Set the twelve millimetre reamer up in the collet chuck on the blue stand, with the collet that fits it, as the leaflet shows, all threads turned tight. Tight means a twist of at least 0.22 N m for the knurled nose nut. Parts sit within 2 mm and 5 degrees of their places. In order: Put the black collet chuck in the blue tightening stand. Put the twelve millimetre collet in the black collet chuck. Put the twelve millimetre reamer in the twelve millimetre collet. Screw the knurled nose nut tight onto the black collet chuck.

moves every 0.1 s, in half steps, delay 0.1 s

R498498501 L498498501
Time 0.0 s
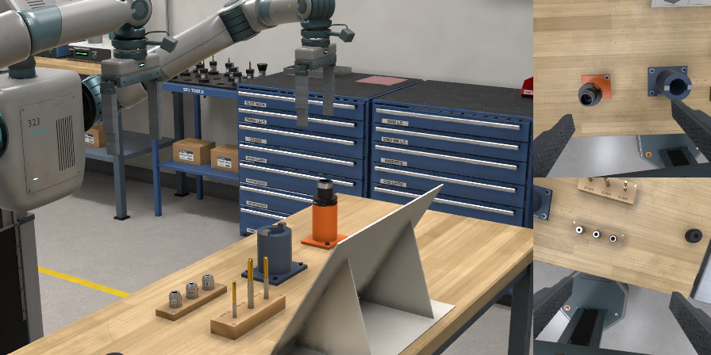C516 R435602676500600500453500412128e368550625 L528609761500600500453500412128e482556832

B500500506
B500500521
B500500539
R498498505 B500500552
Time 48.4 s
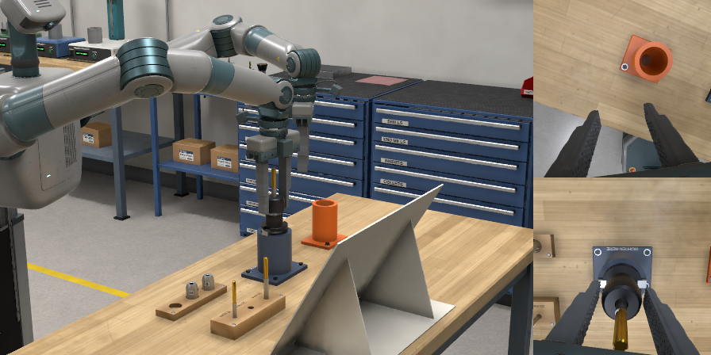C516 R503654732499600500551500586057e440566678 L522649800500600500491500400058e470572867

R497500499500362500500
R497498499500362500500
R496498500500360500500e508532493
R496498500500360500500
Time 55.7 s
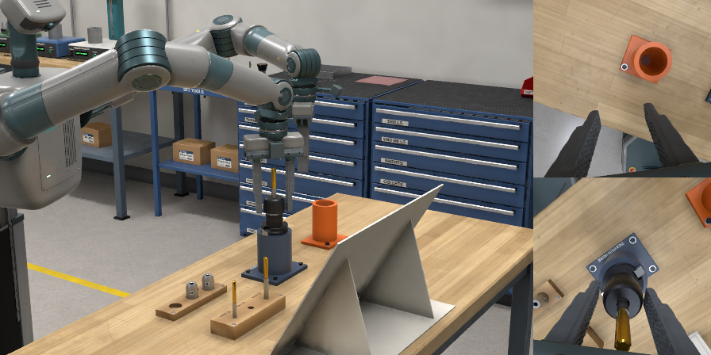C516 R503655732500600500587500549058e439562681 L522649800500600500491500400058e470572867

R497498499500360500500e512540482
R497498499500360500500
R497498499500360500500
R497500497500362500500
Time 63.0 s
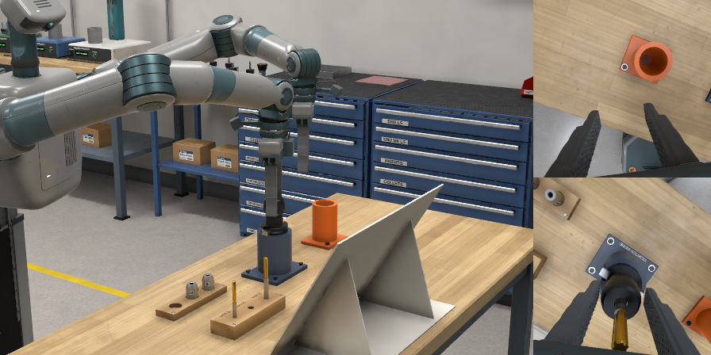C516 R503655732500600500496500600058e441572675 L522649800500600500491500400058e470572867

R497498499500360500500
R497498499500360500500
R497498499500360500500
R497500499500360500500
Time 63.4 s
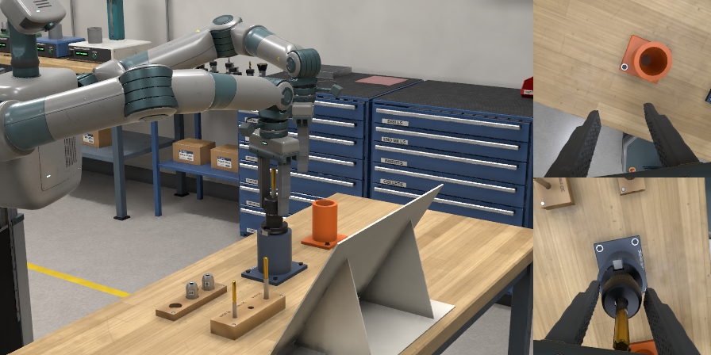C516 R503655732500600500425500566058e442576673 L522649800500600500491500400058e470572867

R497498499500360500500e506524498
R496498500500360500500
R496498500500362500500
R497498499500362500500
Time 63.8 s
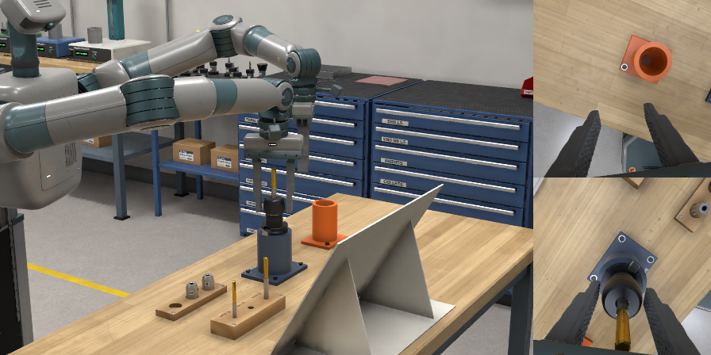C516 R503655732500600500400500492058e443580672 L522649800500600500491500400058e470572867

R497498499500360500500
R497498497500360500500
R497498499500360500500e504520500
R497500497500360500500
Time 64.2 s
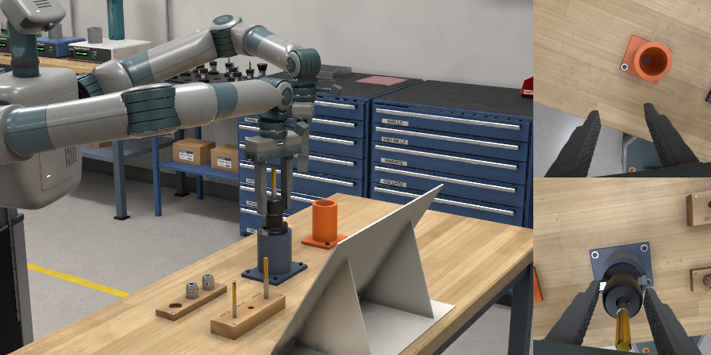C516 R503655732500600500437500422058e443584671 L522649800500600500491500400058e470572867

R497498499500364500500
R497498499500398500500
R497498499500440500500
hold
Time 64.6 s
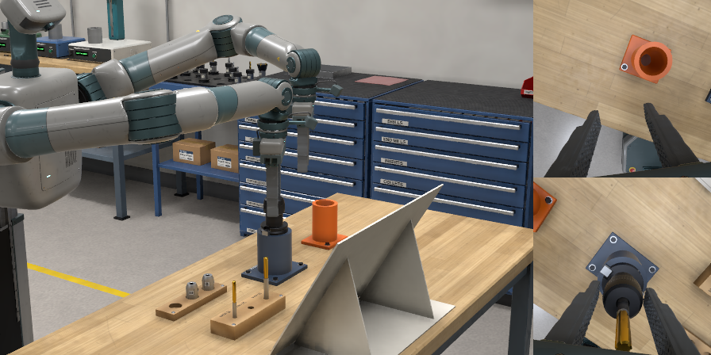C516 R503655732500600500502500400058e444586670 L522649800500600500491500400058e470572867

hold
hold
hold
R497498499500502500460
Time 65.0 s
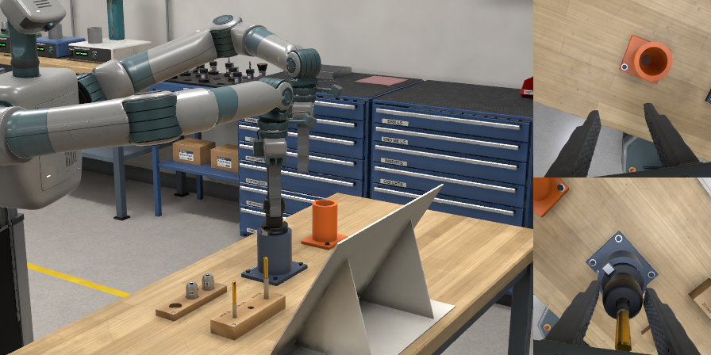C516 R503655732500600500508500400058e444586670 L522649800500600500491500400058e470572867

R497498499500502500460
R497498499500500500490
R497498499500500500490
R497498499500516500490
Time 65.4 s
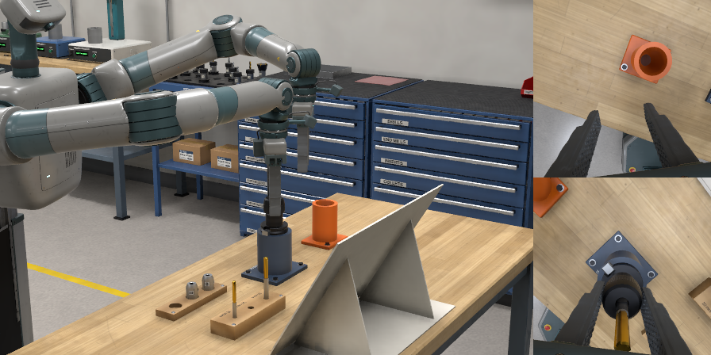C516 R503655732500600500508500400047e444586670 L522649800500600500491500400058e470572867

R497498499500558500500
R497498499500600500500
R497498499500628500500e498482507
R497498499500638500500
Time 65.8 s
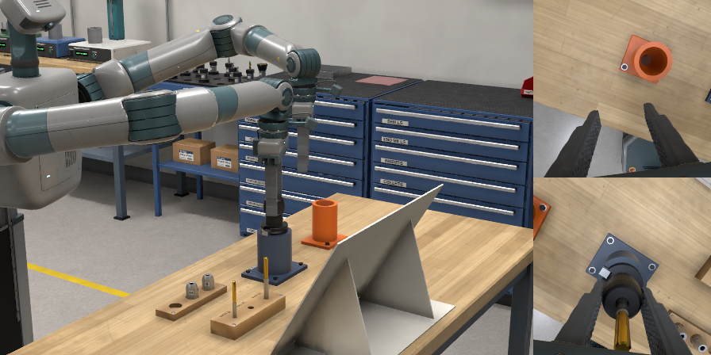C516 R503655732500600500464500407047e444585671 L522649800500600500491500400058e470572867

R497498499500640500500
R497498499500642500500
R497498499500642500500
R496498500500642500500
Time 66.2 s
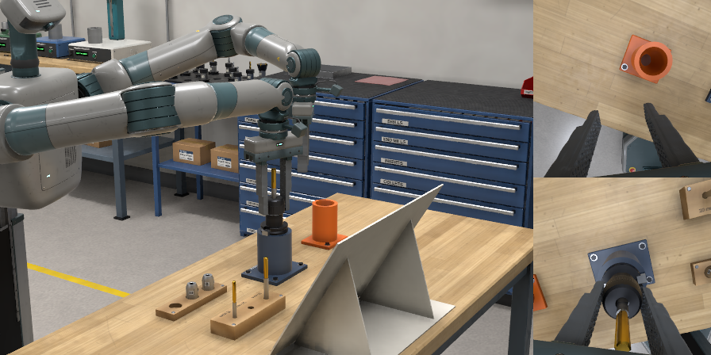C516 R503655732500600500404500472047e443581671 L522649800500600500491500400058e470572867

R496498500500642500500e498478511
R496498500500642500500
R496498500500640500500
R496498500500640500500
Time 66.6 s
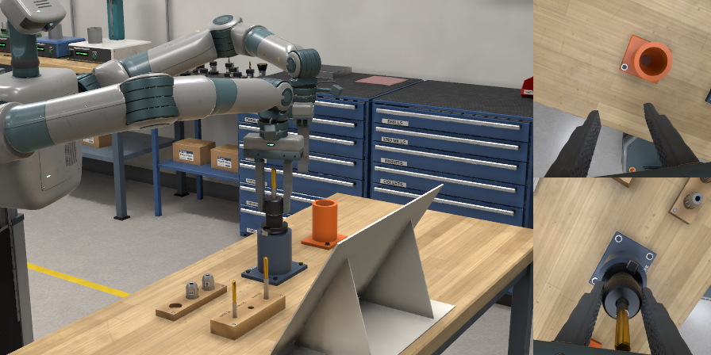C516 R503655732500600500414500551047e442577673 L522649800500600500491500400058e470572867

R496498500500640500500
R496498500500642500500
R496498500500642500500e498474518
R496498500500642500500
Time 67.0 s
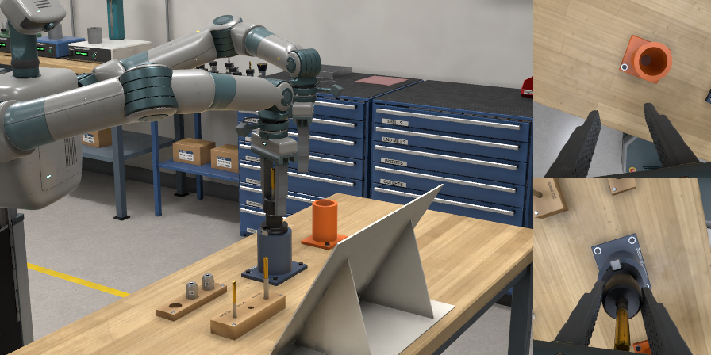C516 R503655732500600500468500595047e442573674 L522649800500600500491500400058e470572867

R496498500500642500500
R496498500500642500500
R496498500500640500500
R496498500500640500500e497472525
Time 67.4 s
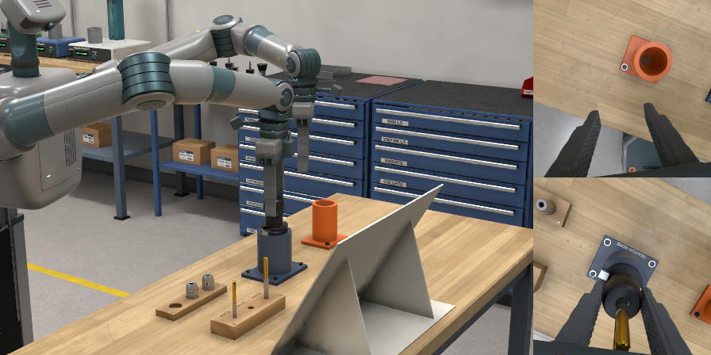C516 R503655732500600500548500588047e441568677 L522649800500600500491500400058e470572867

R496498500500640500500
R496498500500642500500
R496498500500642500500
R496498500500634500500
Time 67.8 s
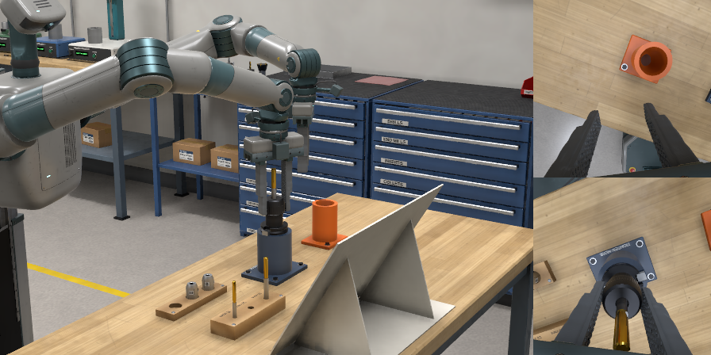C516 R503655732500600500597500526047e439562681 L522649800500600500491500400058e470572867

R496498500500614500500
R496498500500592500500
R496498500500570500500
R496498500500550500511
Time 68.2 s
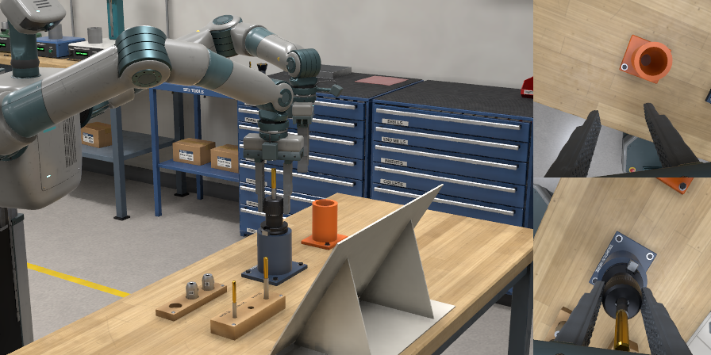C516 R503655732500600500595500468047e438558684 L522649800500600500491500400058e470572867

R496498500500528500500
hold
hold
R499498498500484500500
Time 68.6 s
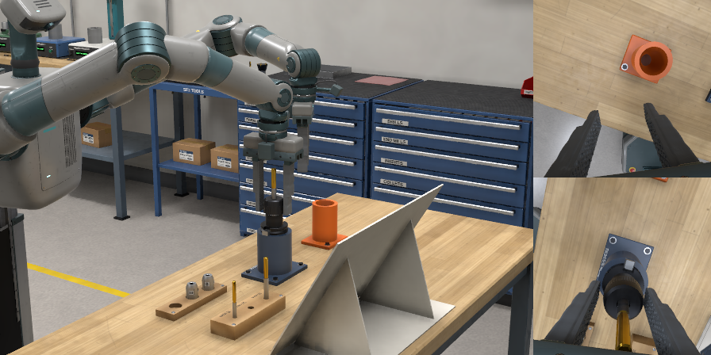C516 R503655732500600500590500456058e438557685 L522649800500600500491500400058e470572867

R497498499500442500500
R497498499500400500500e511530483
R497498499500372500500
R497498497500364500500
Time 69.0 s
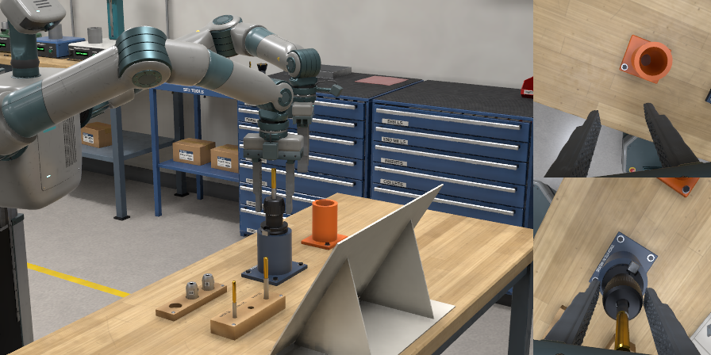C516 R503655732500600500600500500058e439560683 L522649800500600500491500400058e470572867

R497498499502362499500
R497498499502360499500
R497498497500360500500
R497498497500360500500
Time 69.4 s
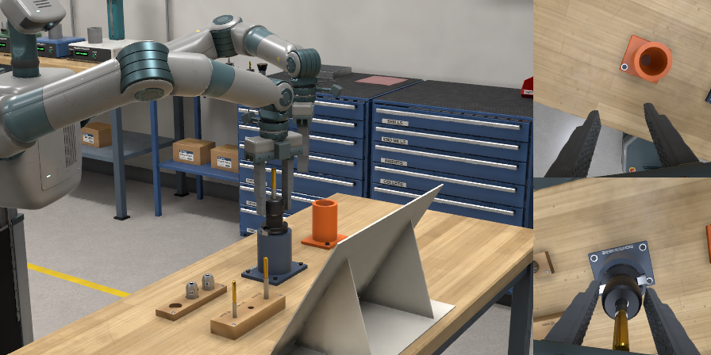C516 R503655732500600500569500572058e440566678 L522649800500600500491500400058e470572867

R497498499500362500500e508534488
R497498499502362499500
R497500499500360500500
R497500499500360500500
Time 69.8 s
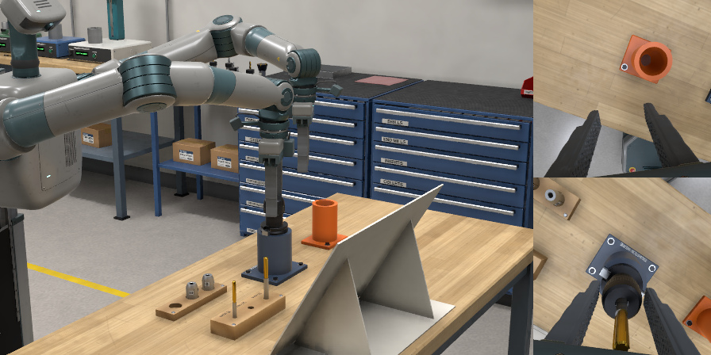C516 R503655732500600500496500600058e441571675 L522649800500600500491500400058e470572867

R497498499500360500500
R497498499502360499500
R497498499502360499500e505528492
R497500497502360499500
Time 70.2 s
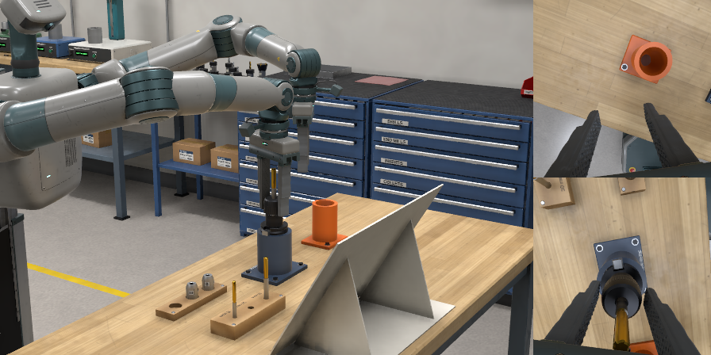C516 R503655732500600500425500566058e442576673 L522649800500600500491500400058e470572867

R497498497500362500500
R496498500500362500500
R496498500500360500500
R497498499500360500500
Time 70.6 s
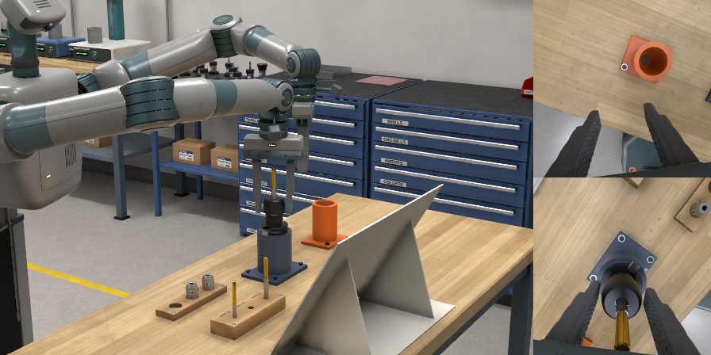C516 R503655732500600500400500492058e443580672 L522649800500600500491500400058e470572867

R497498499500360500500e507524502
R497498499500360500500
R497498499500360500500
R497500499500360500500
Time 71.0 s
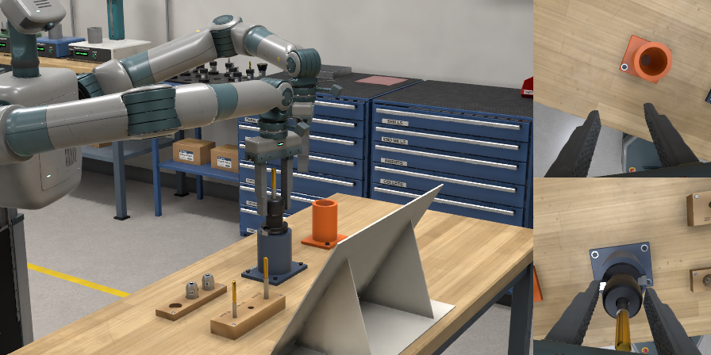C516 R503655732500600500437500422058e443584671 L522649800500600500491500400058e470572867

R497498499500362500500e502518499
R497498499500378500500
R497498497500418500500
hold
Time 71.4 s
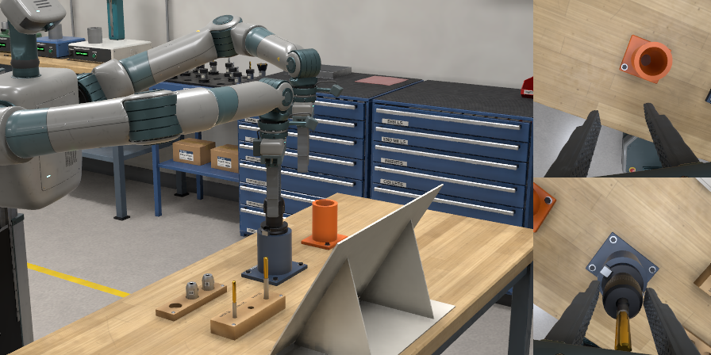C516 R503655732500600500503500400058e444586671 L522649800500600500491500400058e470572867

hold
R497498499
hold
R496498500500500500460
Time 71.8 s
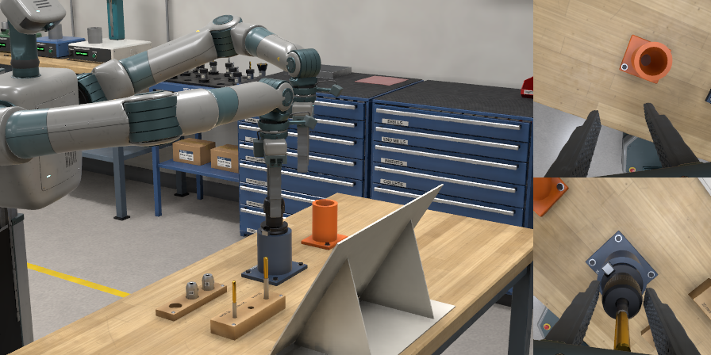C516 R503655732500600500509500400058e444586671 L522649800500600500491500400058e470572867

R496498500500500500460
R496498500500500500490
R496498500500500500490
R496498500500504500490
R496498500500536500500
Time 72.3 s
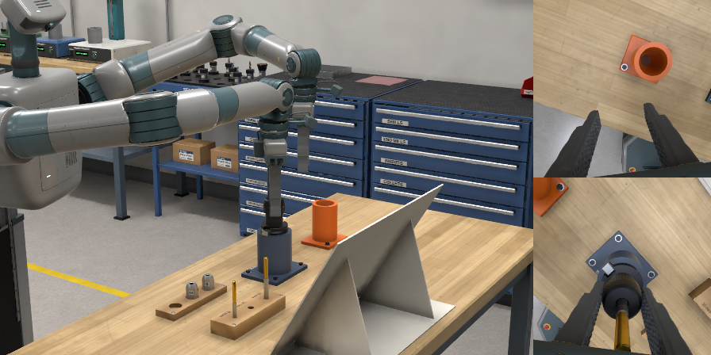C516 R503655732500600500508500400048e444586671 L522649800500600500491500400058e470572867

R496498500499580498500
R496498500499616498500
R496498500500634500500e498482507
R496498500500640500500
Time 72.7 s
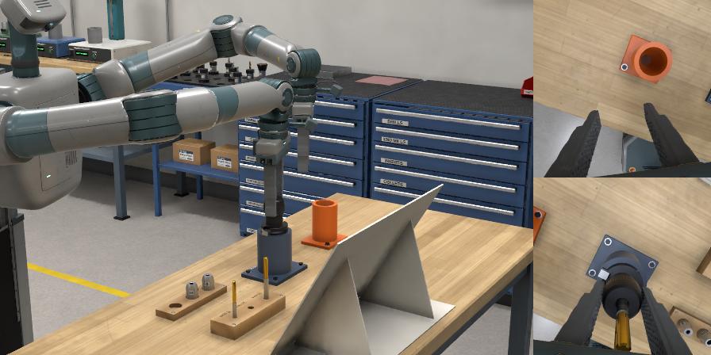C516 R503655732500600500456500410048e444585671 L522649800500600500491500400058e470572867

R496498500500642500500
R496498500500640500500
R496498500500640500500
R496498500500640500500
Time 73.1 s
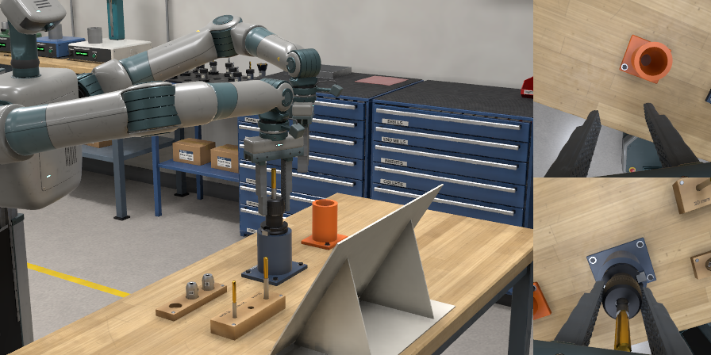C516 R503655732500600500405500470048e443581671 L522649800500600500491500400058e470572867

R496498500500640500500
R496498500500640500500e501482513
R496498500500640500500
R496498500500642500500
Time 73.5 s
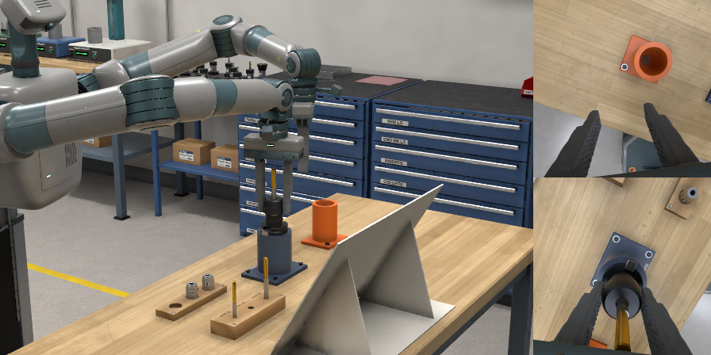C516 R503656732500600500413500548048e442578672 L522649800500600500491500400058e470572867

R496498500500642500500
R496498500500640500500e500478517
R496498500500640500500
R496498500500640500500
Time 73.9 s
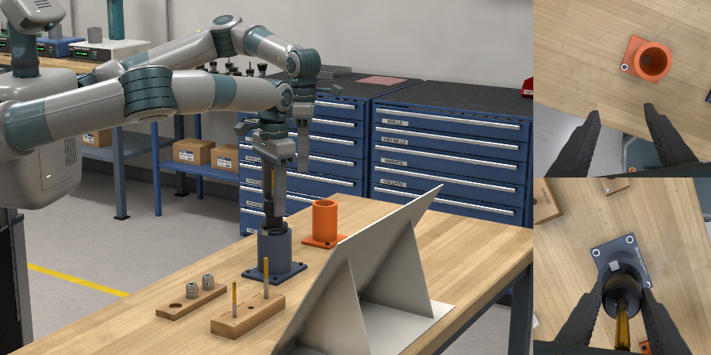C516 R503656732500600500475500597048e442573674 L522649800500600500491500400058e470572867

R496498500500640500500e498472522
R496498500500640500500
R496498500500640500500
R496498500500630500500
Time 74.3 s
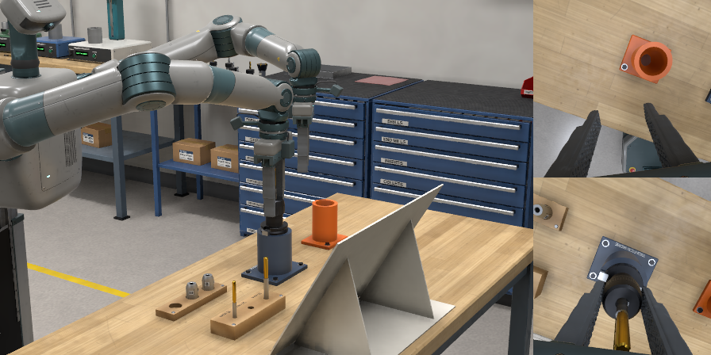C516 R503656732500600500553500585048e441568677 L522649800500600500491500400058e470572867

R496498500500618500500
R496498500500600500500
R496498500500584500500
R496498500500566500500
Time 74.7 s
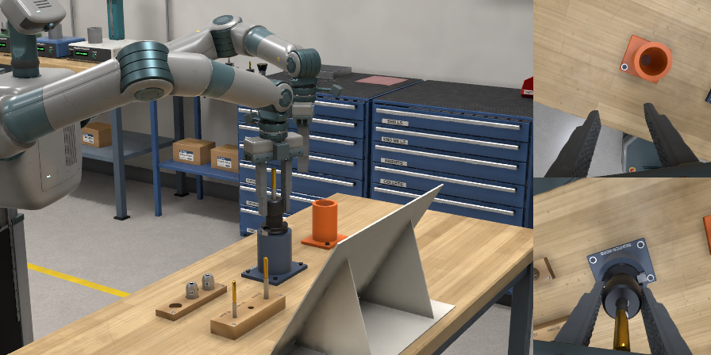C516 R503656732500600500592500539048e440564679 L522649800500600500491500400058e470572867

R496498500500554500500
R496498500500544500500
R496498500500536500500
R497498497500524500500
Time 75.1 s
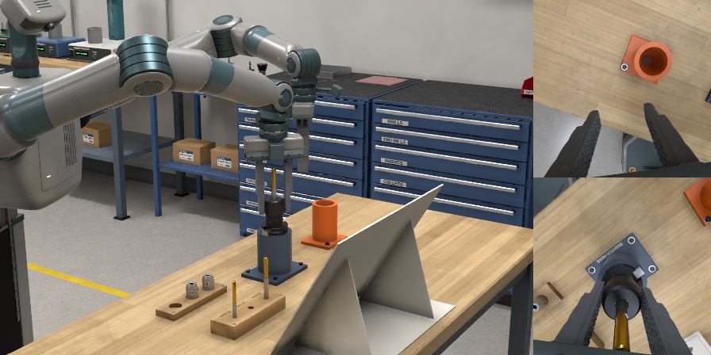C516 R503656732500600500599500513047e439562681 L522649800500600500491500400058e470572867

hold
hold
R497498497500504500500
hold
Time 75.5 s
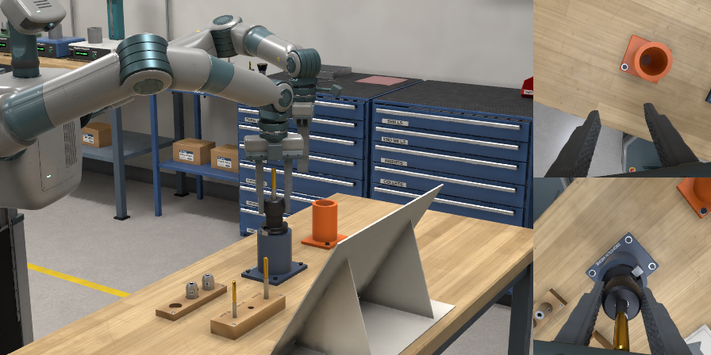C516 R503656732500600500600500508047e439562681 L522649800500600500491500400058e470572867

hold
R497498497500510500500
R497498497500518500500
R497498497500526500500
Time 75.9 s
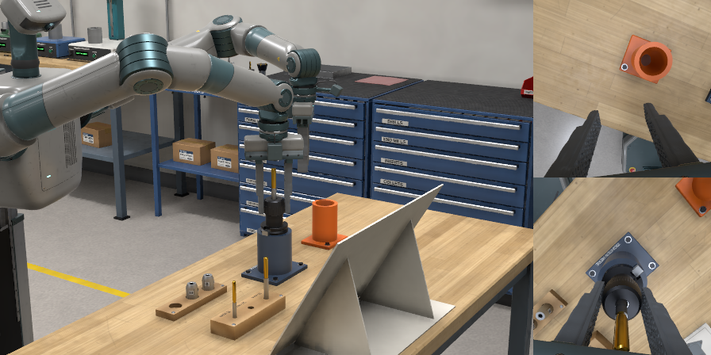C516 R503656732500600500600500504047e439561681 L522649800500600500491500400058e470572867

R496498500500526500500
R496498500500520500500
hold
R496498500
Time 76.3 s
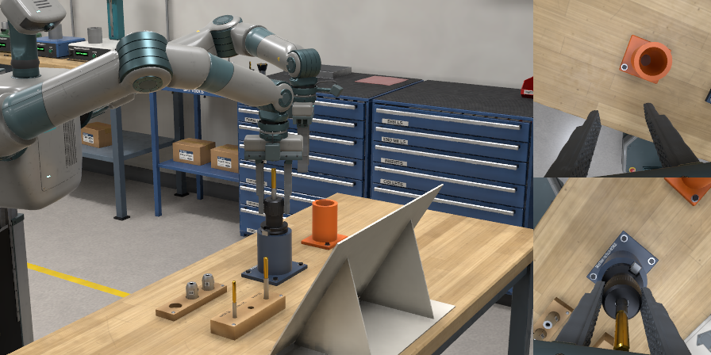C516 R503656732500600500600500493046e439561682 L522649800500600500491500400058e470572867

hold
hold
R496498500500504500524
hold
hold
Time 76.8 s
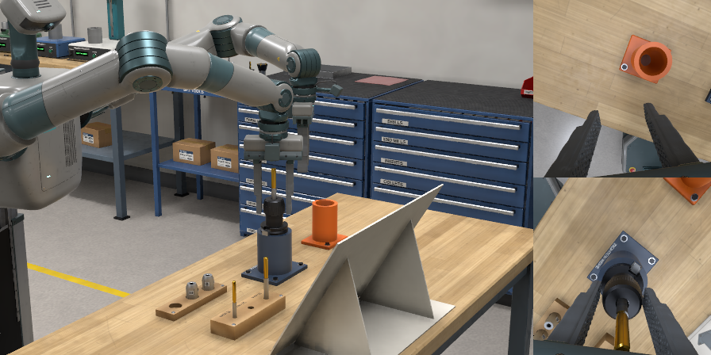C516 R503656732500600500600500492070e439560682 L522649800500600500491500400058e470572867

hold
R497488499
R497472499
R497442499
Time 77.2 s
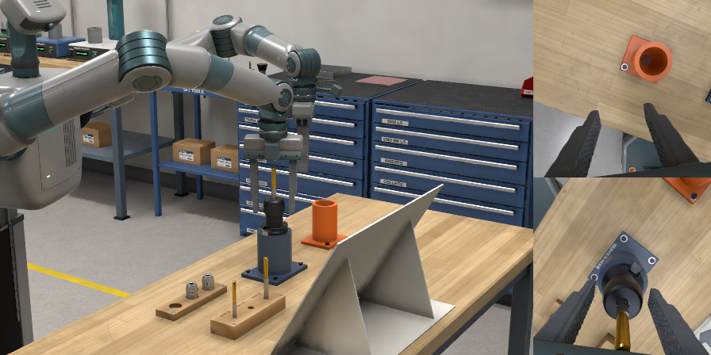C516 R503654732500600500600500491070e439560682 L522649800500600500491500400058e470572867

R497410499e484464508
R497388499e478454511
R495382498
R485390482
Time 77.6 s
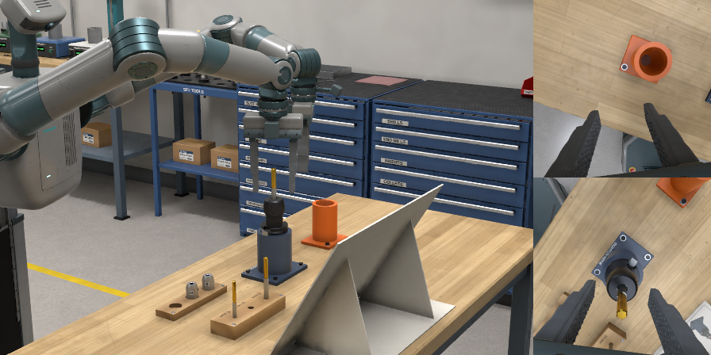C516 R503638732500600500600500491070e435552683 L522649800500600500491500400058e470572867

R467404459
R448424432
R431444409
R420464398
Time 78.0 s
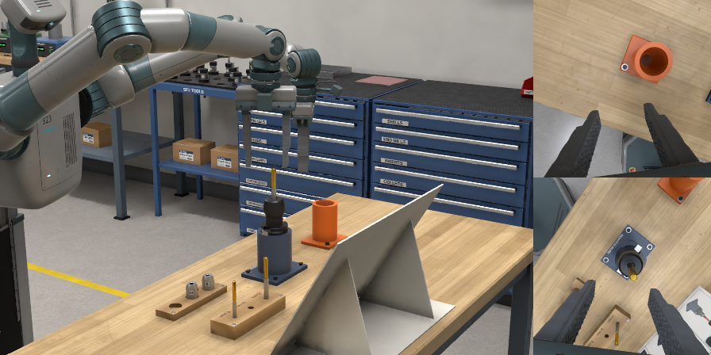C516 R497625723500600500600500491070e426544675 L522649800500600500491500400058e470572867

R418478394
R427488406
R441494426
R460496451
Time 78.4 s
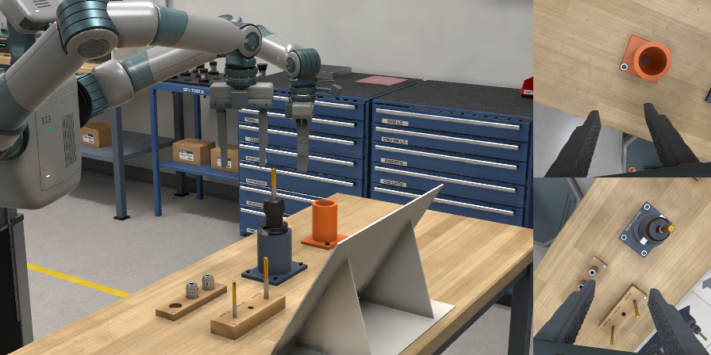C516 R485622707501600500600499491070e415540659 L522649800500600500491500400058e470572867

R477498474
hold
hold
hold
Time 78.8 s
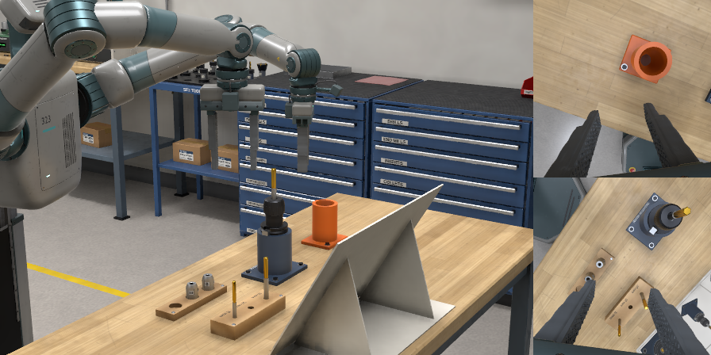C516 R482622704500600500600500491070e413540656 L522649800500600500491500400058e470572867

hold
hold
hold
hold
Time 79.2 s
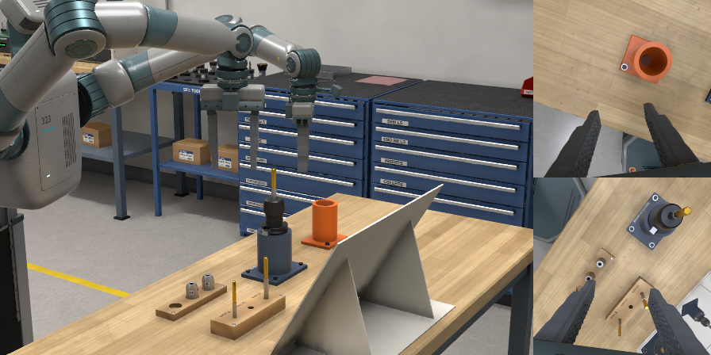C516 R482622704500600500600500491070e413540656 L522649800500600500491500400058e470572867

hold
hold
hold
hold
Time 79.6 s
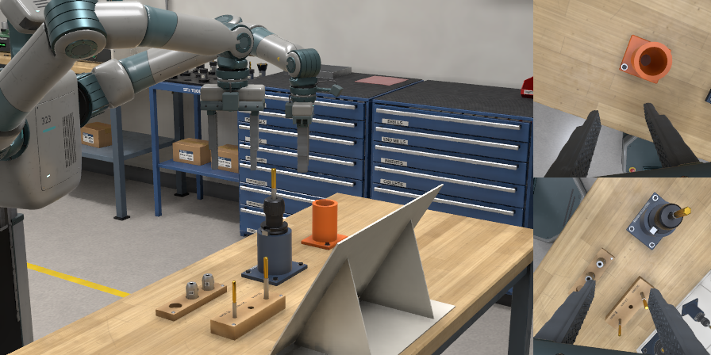C516 R482622704500600500600500491070e413540656 L522649800500600500491500400058e470572867

done
